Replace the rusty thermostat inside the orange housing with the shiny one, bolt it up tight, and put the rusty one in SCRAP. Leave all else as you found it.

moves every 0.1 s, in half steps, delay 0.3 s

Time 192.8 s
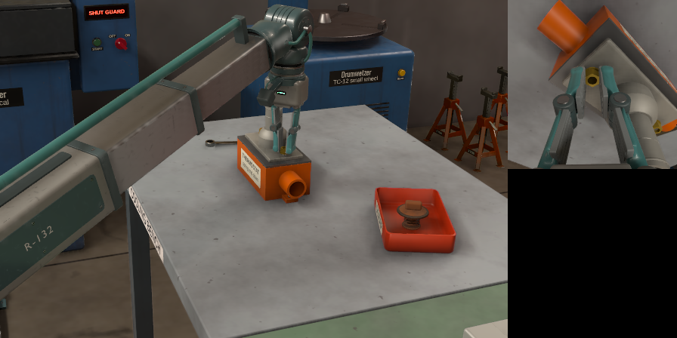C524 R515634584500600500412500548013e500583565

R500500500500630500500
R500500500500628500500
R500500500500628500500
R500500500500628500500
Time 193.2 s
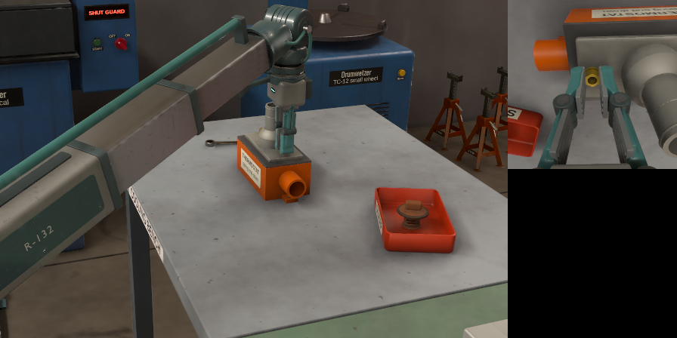C524 R515634584500600500464500593013e500584565

R500500500500630500500
R500500500500630500500
R500500500500630500500
R500500500500630500500
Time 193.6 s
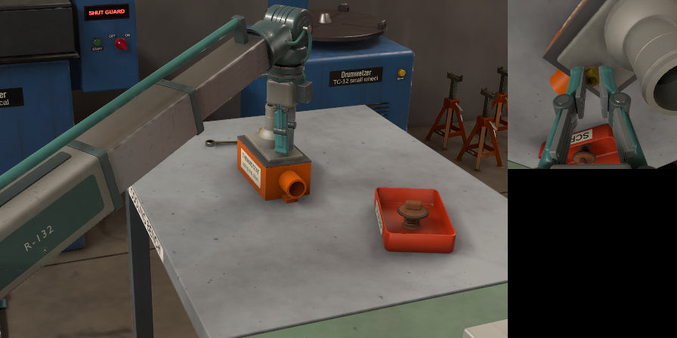C524 R515634584500600500551500586013e500584565

R500500500500628500500
R500500500500622500500
R500500500500584500500
R500500500500542500500
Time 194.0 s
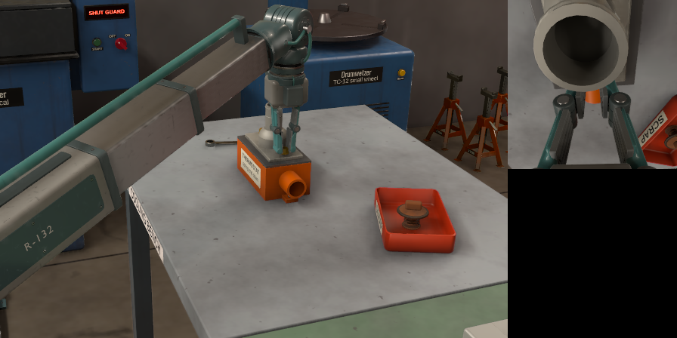C524 R515634584500600500598500522013e500584565

hold
hold
hold
R500500500500500500510
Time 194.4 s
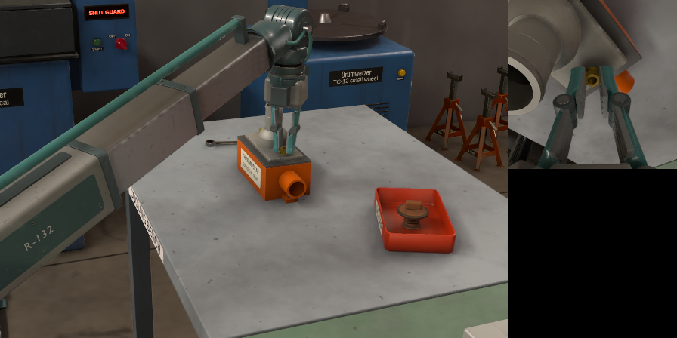C524 R515634584500600500594500467013e500584565

R500500500500500500508
hold
hold
hold
hold
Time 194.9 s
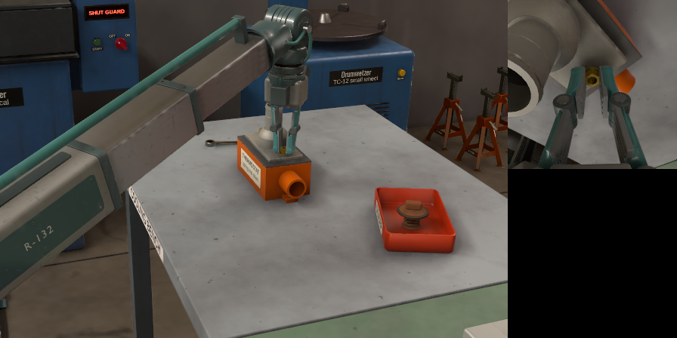C524 R515634584500600500594500466015e500584565

R500500500500492500500
R500500500500456500500
R500500500500414500500
R500500500500384500500
R500500500500374500500
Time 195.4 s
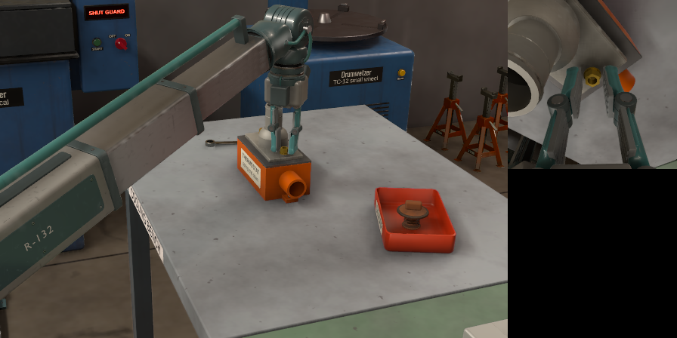C524 R515634584500600500594500467021e500584565

R500500500500370500500
R500500500500370500500
R500500500500370500500
R500500500500372500500
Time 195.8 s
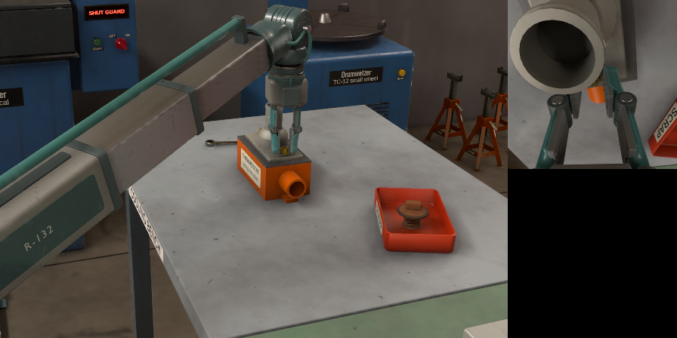C524 R515634584500600500596500528021e500584565

R500500500500372500500
R500500500500372500500
R500500500499370501500
R500500500499370501500
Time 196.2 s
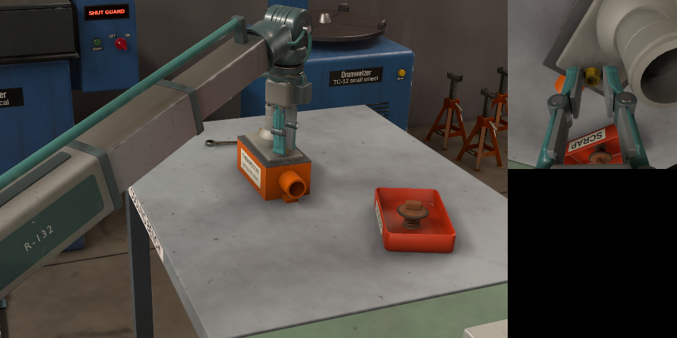C524 R515634584501600500546500589021e500584565

R500500500500370500500
R500500500500372500500
R500498500500372500500
R500500500500372500500
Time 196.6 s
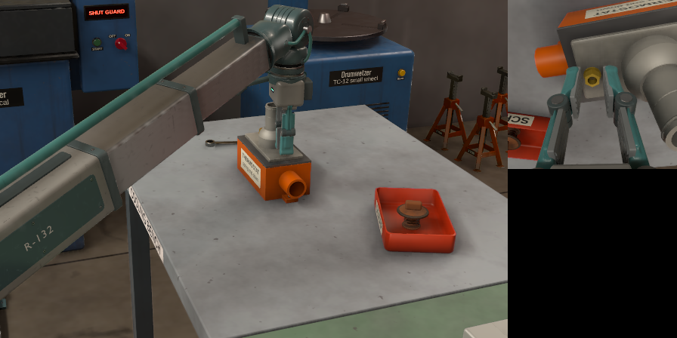C524 R515634584500600500468500595021e500584565

R500500500500370500500
R500500500500370500500
R500500500500370500500
R500500500500372500500
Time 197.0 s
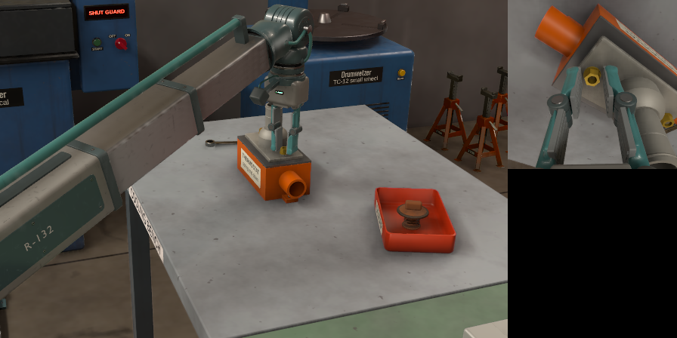C524 R515634584500600500410500543021e500583565

R500500500500372500500
R500500500500372500500
R500500500500370500500
R500500500500370500500
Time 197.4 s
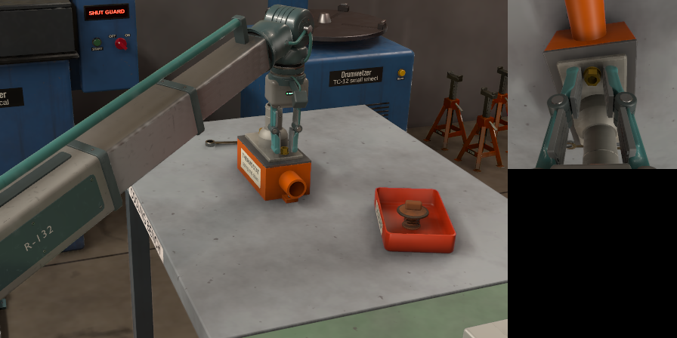C524 R515634584500600500406500465021e500584565

R500500500500370500500
R500500500500378500500
R500500500500416500500
hold
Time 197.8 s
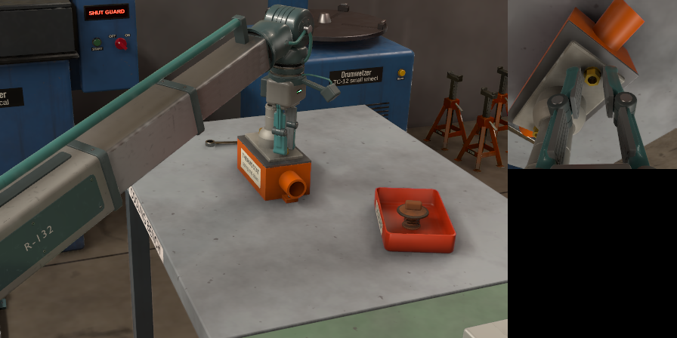C524 R515634584500600500461500408021e500584565

R500500500500488500500
hold
hold
R500500500500500500479
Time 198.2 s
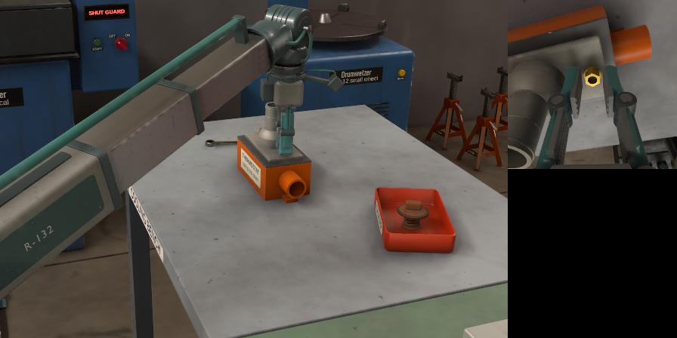C524 R515634584500600500516500401021e500584565

hold
hold
hold
hold
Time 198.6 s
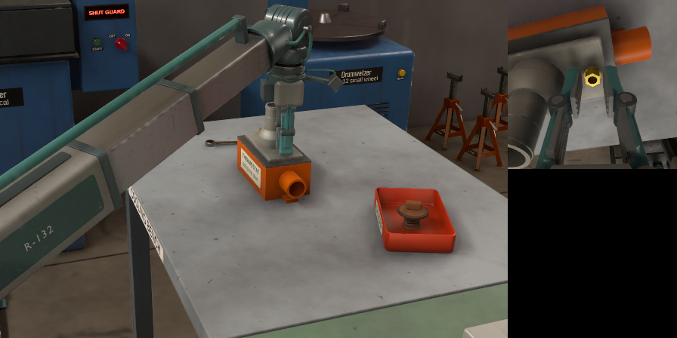C524 R515634584500600500517500402020e500584565

hold
R500500500500508500500
R500500500500546500500
R500500500500588500500
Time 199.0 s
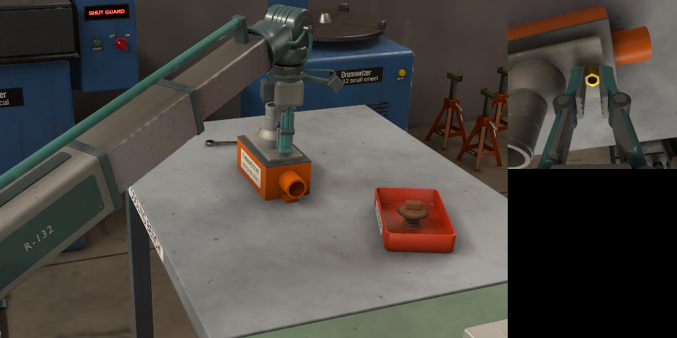C524 R515634584500600500517500402013e500584565

R500500500500616500500
R500500500500626500500
R500500500500628500500
R500500500500628500500
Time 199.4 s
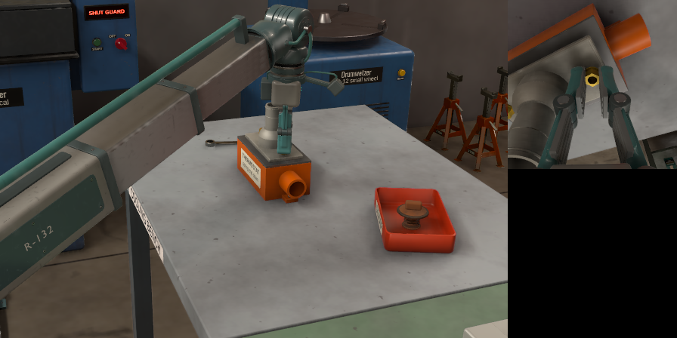C524 R515634584500600500493500400013e500584565

R500500500500628500500
R500500500500630500500
R500500500500630500500
R500500500500630500500
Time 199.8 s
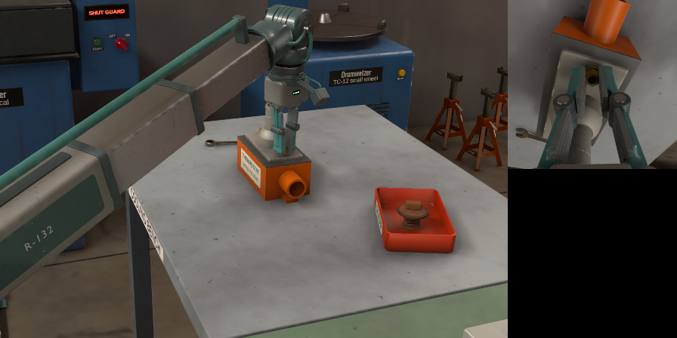C524 R515634584500600500418500443013e500584565

R500500500500628500500
R500500500500628500500
R500500500500630500500
R500500500500630500500
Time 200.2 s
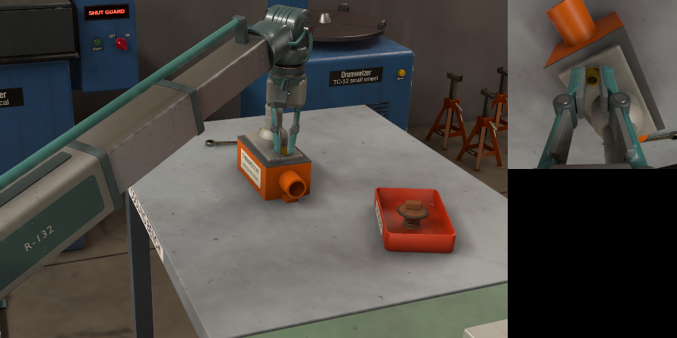C524 R515634584500600500402500520013e500584565

R500500500500630500500
R500500500500628500500
R500500500500628500500
R500500500500628500500
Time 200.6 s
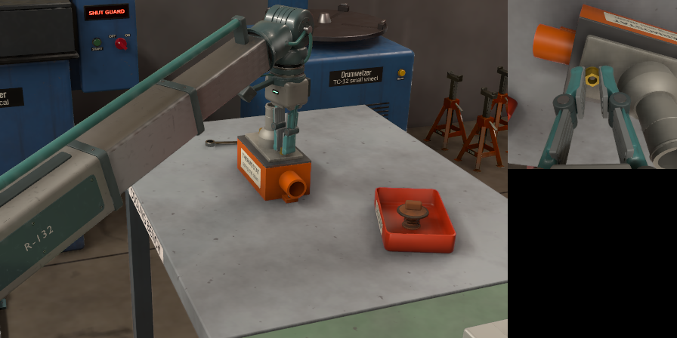C524 R515634584500600500446500584013e500584565

R500500500500630500500
R500500500500630500500
R500500500500630500500
R500500500500630500500
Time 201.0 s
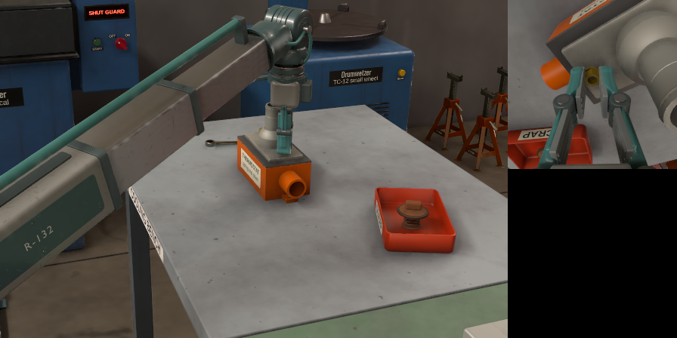C524 R515634584500600500523500597013e500584565

R500500500500628500500
R500500500500628500500
R500500500500628500500
R500500500500622500500
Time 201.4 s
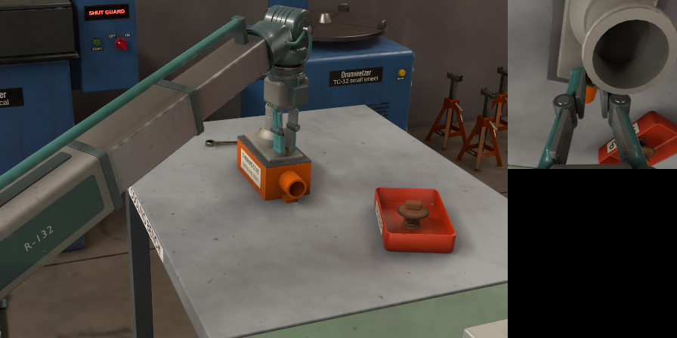C524 R515634584500600500587500550013e500584565

R500500500500586500500
hold
hold
hold
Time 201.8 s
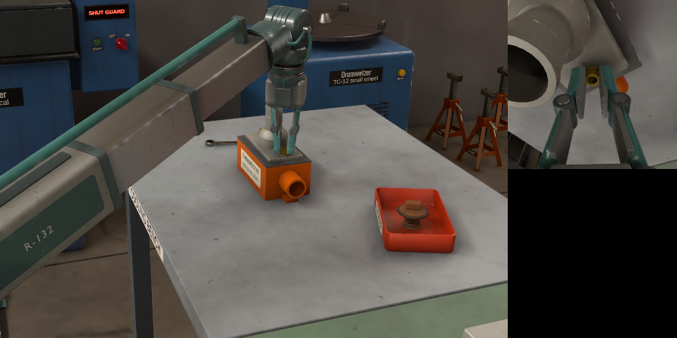C524 R515634584500600500597500476013e500584565

hold
R500500500500500500510
R500500500500500500508
hold
hold
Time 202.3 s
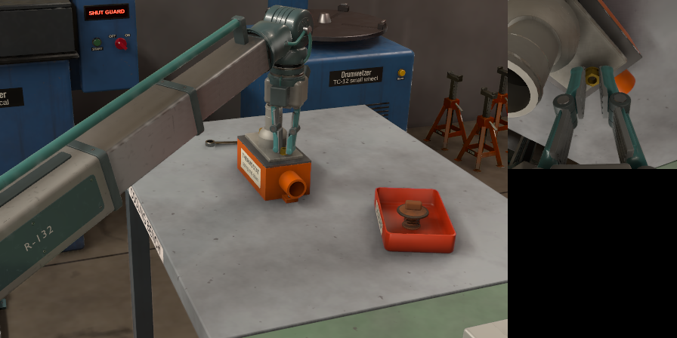C524 R515634584500600500594500466013e500584565

R500500500500476500500
R500500500500434500500
R500500500500396500500
R500500500500378500500
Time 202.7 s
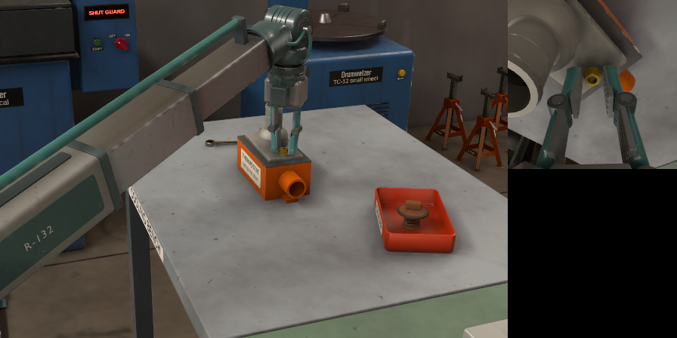C524 R515634584500600500594500466021e500584565

R500500500500372500500
R500500500500370500500
R500500500500370500500
R500500500500372500500
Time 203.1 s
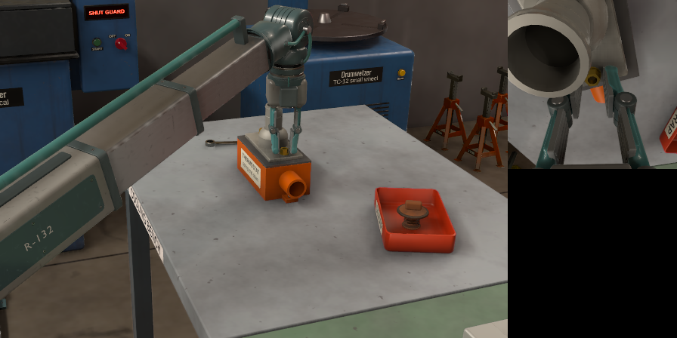C524 R515634584500600500598500518021e500584565

R500500500500372500500
R500500500500372500500
R500500500500370500500
R500500500500370500500
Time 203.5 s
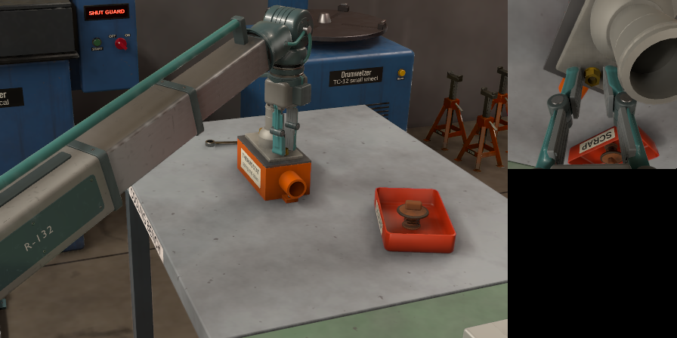C524 R515634584500600500555500583021e500584565

R500500500500370500500
R500500500500372500500
R500500500500372500500
R500500500500372500500
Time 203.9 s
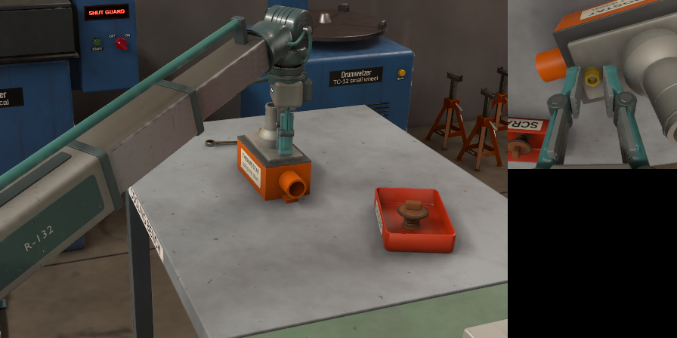C524 R515634584500600500478500598021e500584564

R500500500499370499500
R500500500499370499500
R499500501500370500500
R500500500500372500500
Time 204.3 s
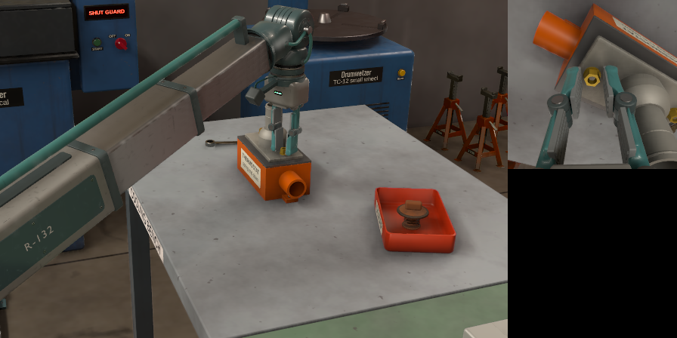C524 R515634584500600501420500560021e500584564

R500500500500372500500
R500500500500372500500
R500500500500370500500
R500500500500370500500
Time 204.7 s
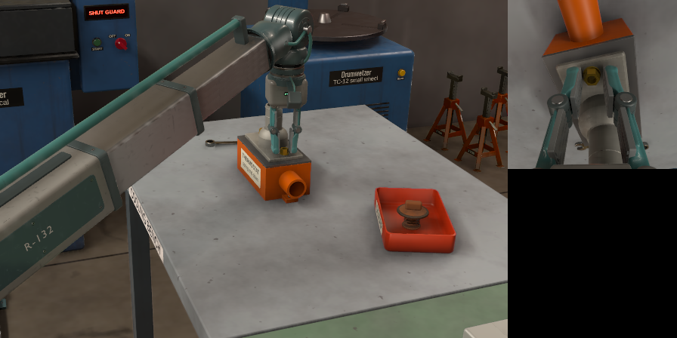C524 R515634584500600500403500474021e500584565

R500500500500370500500
R500500500500372500500
R500500500500396500500
R500500500500438500500
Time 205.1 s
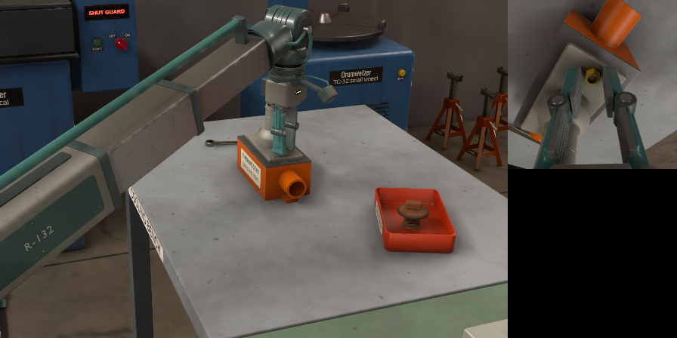C524 R515634584500600500452500412021e500584565

hold
hold
hold
hold
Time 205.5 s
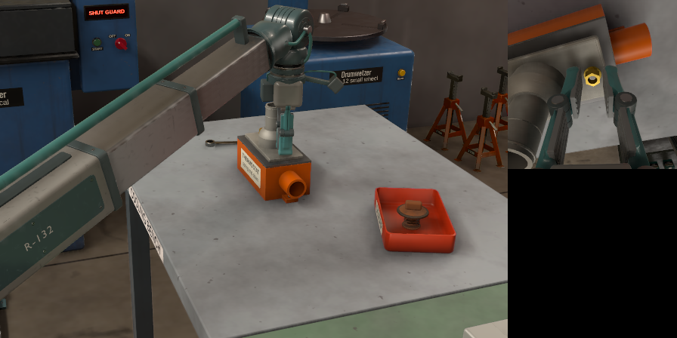C524 R515634584500600500514500401021e500584565

R500500500500500500479
hold
hold
hold
hold
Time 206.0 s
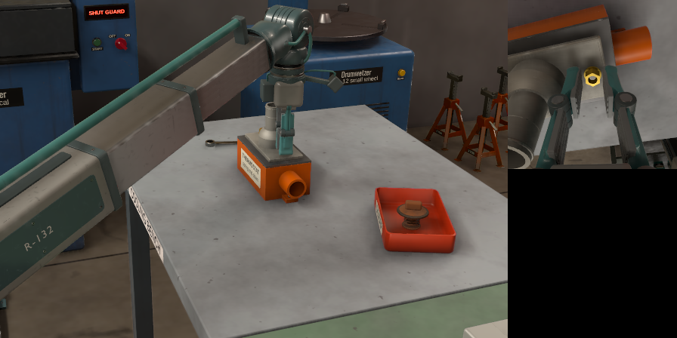C524 R515634584500600500517500401018e500584565

hold
R500500500500524500500
R500500500500566500500
R500500500500604500500
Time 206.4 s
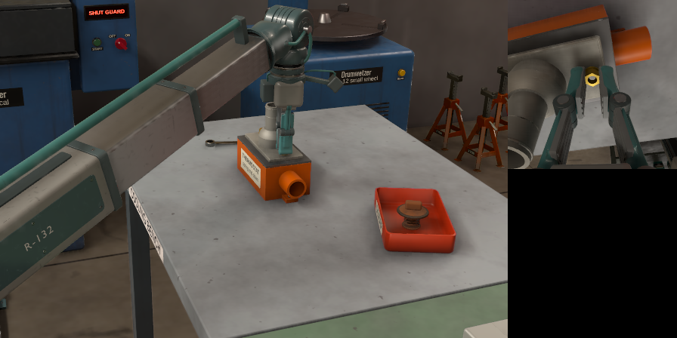C524 R515634584500600500517500401013e500584565

R500500500500622500500
R500500500500628500500
R500500500500630500500
R500500500500630500500
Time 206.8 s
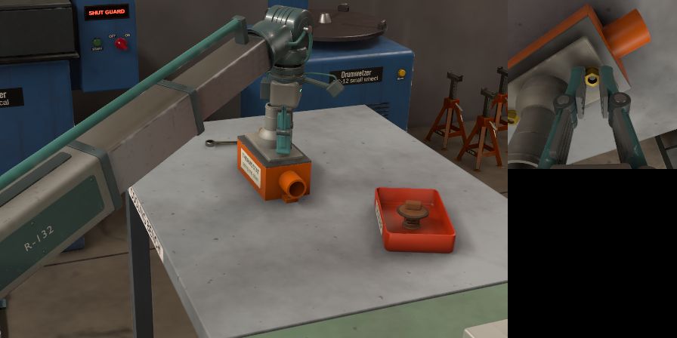C524 R515634584500600500474500403013e500584565

R500500500500628500500
R500500500500628500500
R500500500500630500500
R500500500500630500500
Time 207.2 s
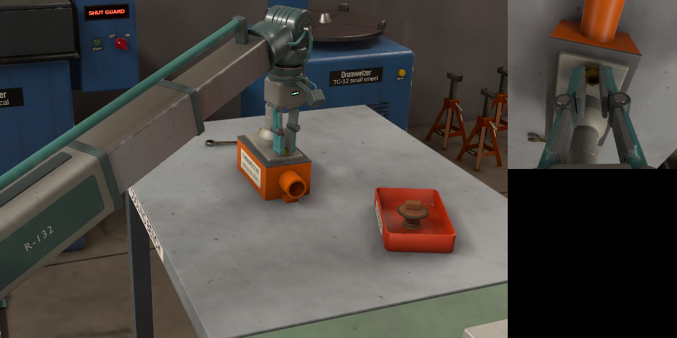C524 R515634584500600500412500452013e500584565

R500500500500630500500
R500500500500628500500
R500500500500628500500
R500500500500628500500
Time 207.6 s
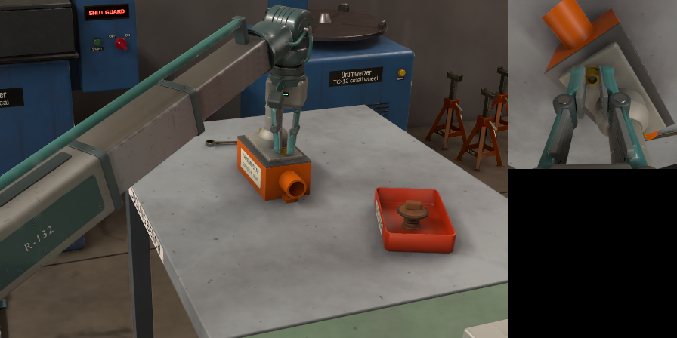C524 R515634584500600500404500530013e500584565

R500500500500630500500
R499500501500630500500
R499500501500630500500
R499500501500628500500
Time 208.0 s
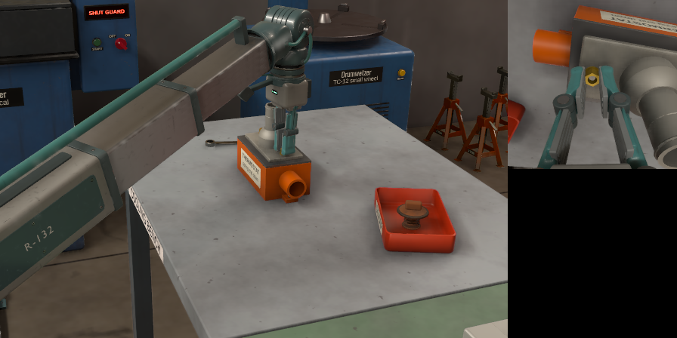C524 R515634584500600500455500589013e500584565

R499500501500628500500
R500500500500630500500
R499500501500630500500
R499500501500630500500
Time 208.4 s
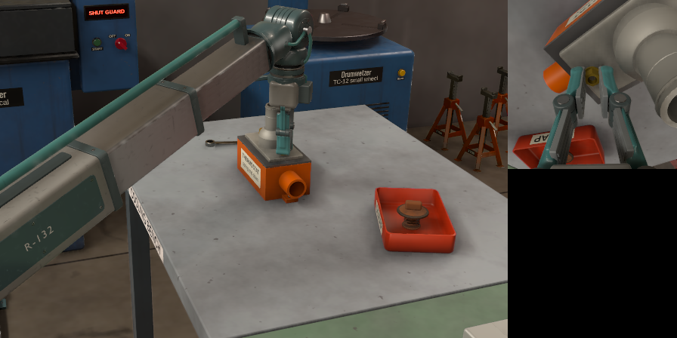C524 R515635584500600500533500594013e500584565

R499500501500628500500
R499500501500628500500
R499500501500628500500
R499500501500606500500
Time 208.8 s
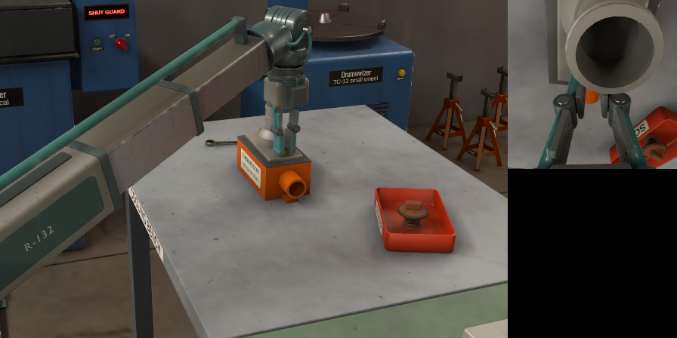C524 R515635584500600500591500541013e500584565

R499500501500562500500
hold
R500500500500506500500
hold
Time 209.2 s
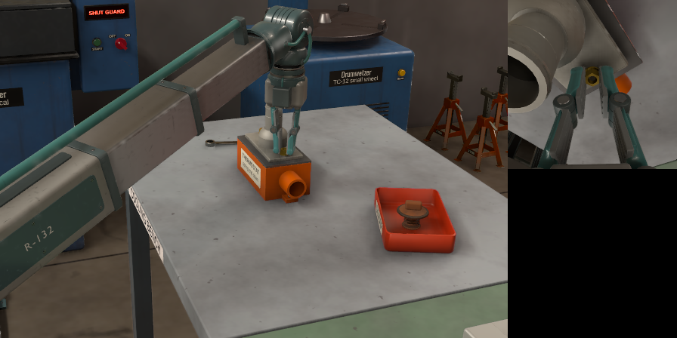C524 R515635584500600500596500471013e500584565

hold
hold
R499500501500500500510
R499500501500500500508
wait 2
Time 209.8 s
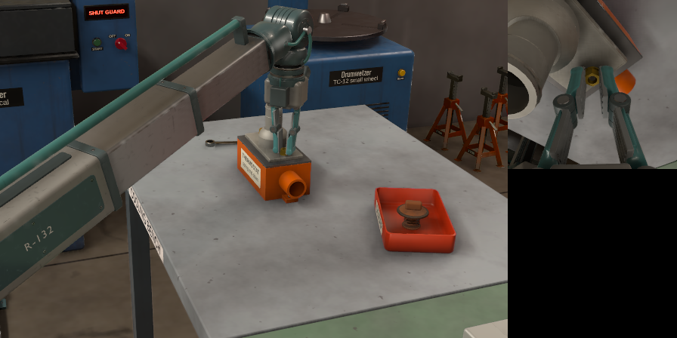C524 R515635584500600500594500465013e500584565

hold
hold
R501500499500476500500
R500500500500432500500
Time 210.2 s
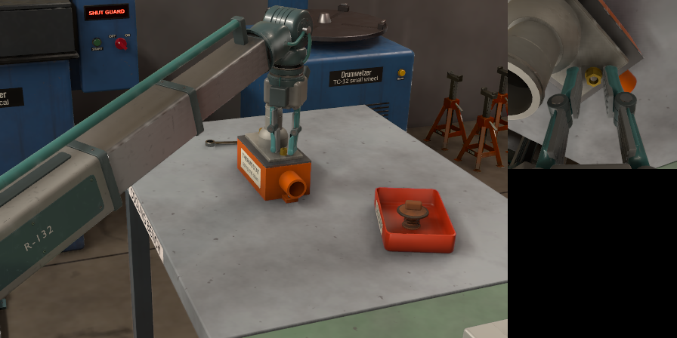C524 R515635584500600500594500465021e500584565

R500500500500396500500
R500500500500376500500
R500500500500372500500
R500500500500372500500
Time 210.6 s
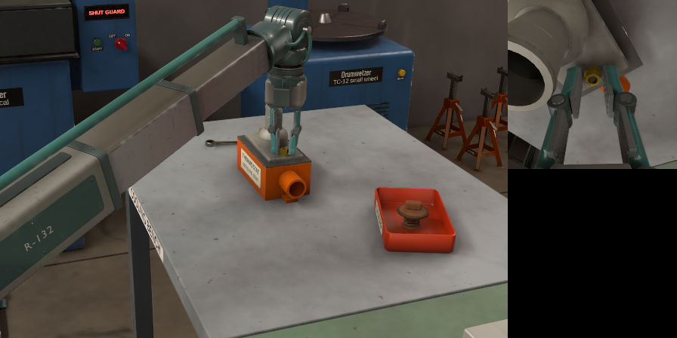C524 R515635584500600500599500489021e500584565

R500500500500372500500
R500500500500370500500
R500500500500370500500
R500500500500370500500
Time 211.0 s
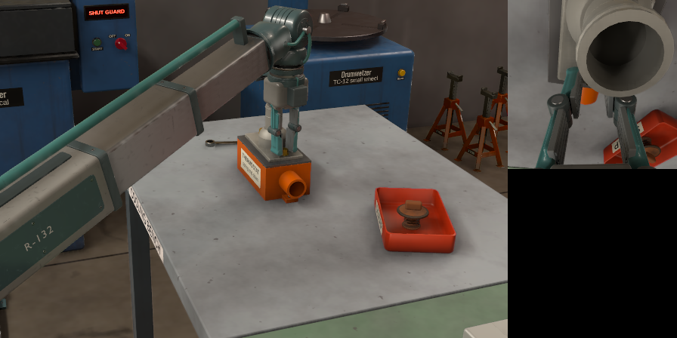C524 R515635584500600500578500563021e500584565

R500500500500372500500
R500500500500372500500
R500500500499372501500
R500500500500370500500
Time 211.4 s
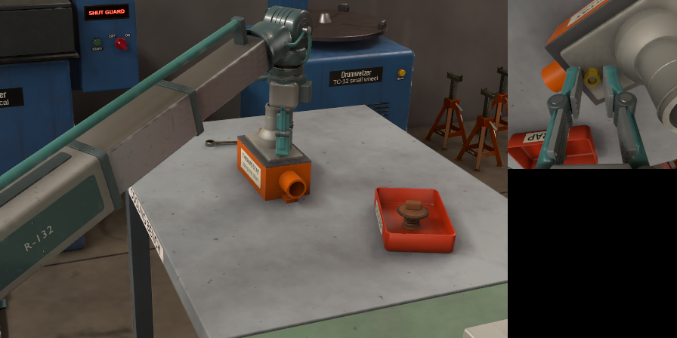C524 R515635584500600500508500600021e500584565

R500500500500370500500
R500500500500370500500
R500500500500372500500
R500500500500372500500
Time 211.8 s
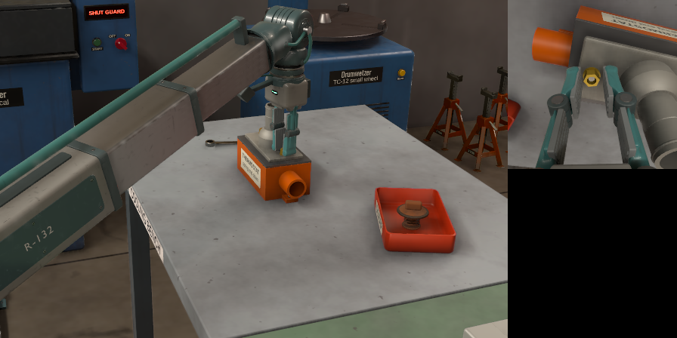C524 R515635584500600500434500575021e500584565

R500500500500372500500
R500500500500370500500
R500500500500370500500
R500500500500370500500
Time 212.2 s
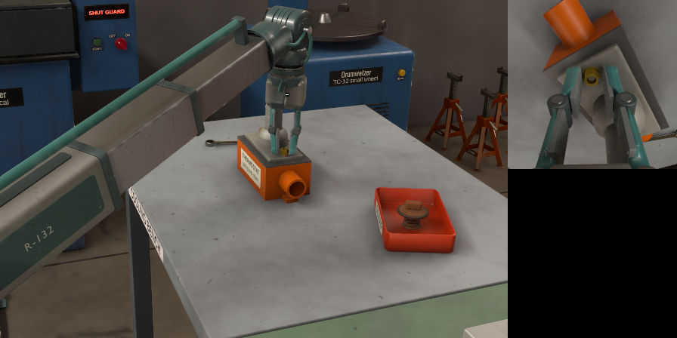C524 R515635584500600500400500504021e500584565

R500500500500372500500
R500500500500372500500
R500500500501372499500
R500500500501370499500
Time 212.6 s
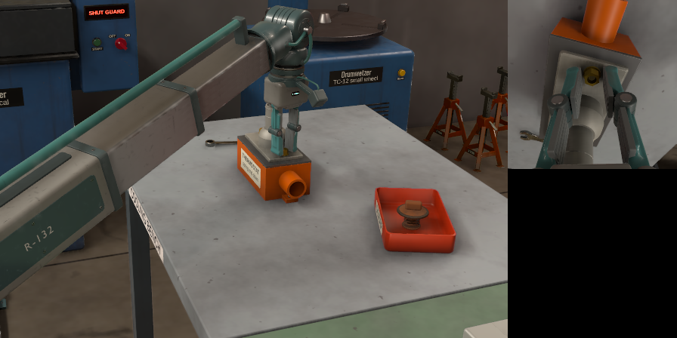C524 R515635584500600500421500438021e500584565

R500500500500394500500
R500500500500438500500
R500500500500476500500
hold
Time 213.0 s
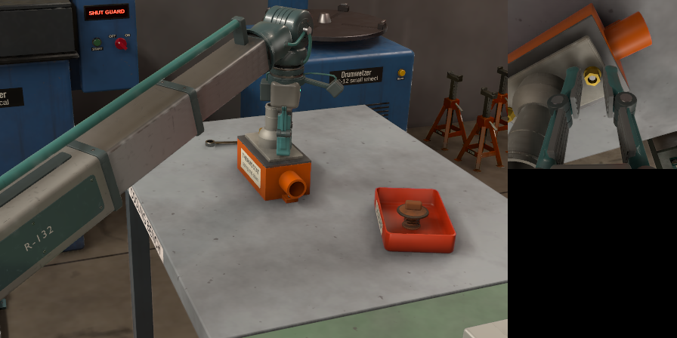C524 R515635584500600500499500400021e500584565

hold
hold
R500500500500500500479
hold
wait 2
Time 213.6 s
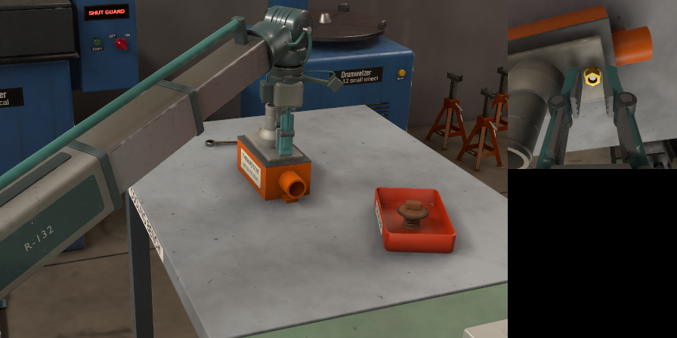C524 R515635584500600500517500401021e500584565

hold
hold
R501500501500524500500
R501500501500568500500
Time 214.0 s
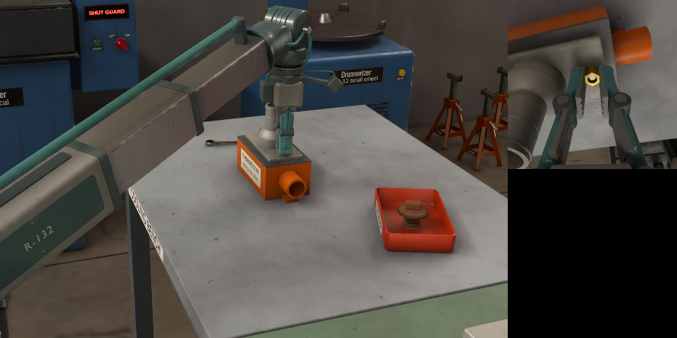C524 R515635584500600500517500401013e500584565

R501500501500604500500
R500500500500622500500
R500500500500628500500
R500500500500630500500
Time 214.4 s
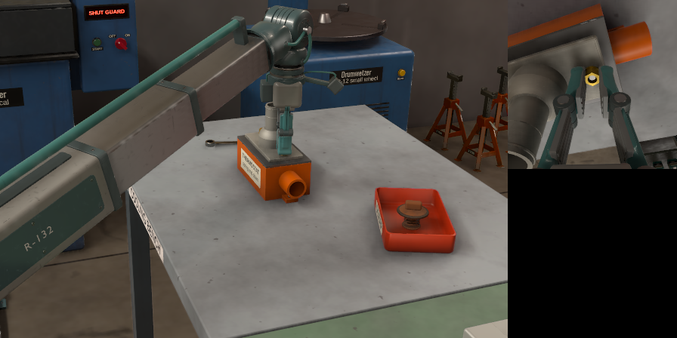C524 R515635584500600500502500400013e500584565

R500500500500630500500
R500500500500628500500
R500500500500628500500
R500500500500628500500
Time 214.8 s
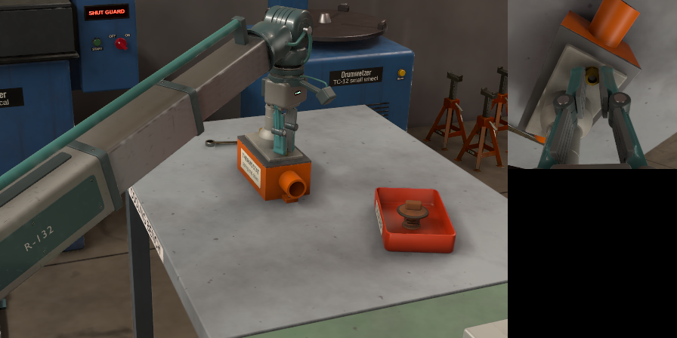C524 R515635584500600500431500428013e500584565

R500500500500630500500
R499500499500630500500
R499500499500630500500
R499500499500628500500
